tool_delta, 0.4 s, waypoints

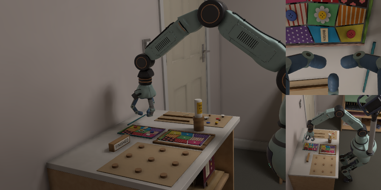R -13 396 1346, -5 100 8, -48 -9 87, 26, tips 0 -21 133, 18 11 132, -18 11 133. Base. Camera 1253, -2 22 98, 100 7 0

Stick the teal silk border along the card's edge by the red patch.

R491602514496506445499t500500500i500500500m500500500 B500500500
